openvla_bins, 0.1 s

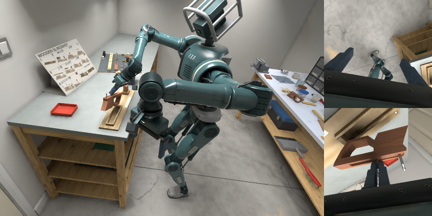R -286 -91 983, -69 62 38, -26 28 -93, 5. L -47 115 556, -10 81 58, -76 -44 48, 110. Base. Camera 690, 10 -81 -58

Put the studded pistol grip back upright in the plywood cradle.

133 132 126 142 122 126 0 128 128 128 128 128 128 255 128 128 128
